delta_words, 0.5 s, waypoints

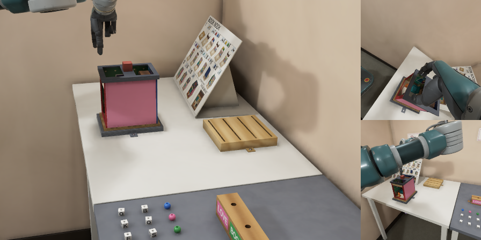R -239 386 1428, -2 100 0, -23 0 97, 60, tips 15 9 124, 24 84 125, 6 84 125, -10 41 66, -21 39 59. Base. Camera 1462, 0 40 92, 100 -1 0

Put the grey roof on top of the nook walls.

done
